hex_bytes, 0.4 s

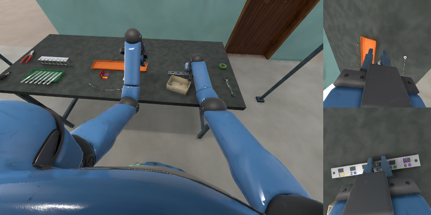R 211 586 706, 5 81 59, 100 0 -9, 26. L -118 474 655, 5 90 43, -14 44 -89, 26. Camera 616, 0 84 54, 100 0 0

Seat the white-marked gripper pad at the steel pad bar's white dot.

80B8D96D37D77C582BB9AA0987282E77B82C863B95
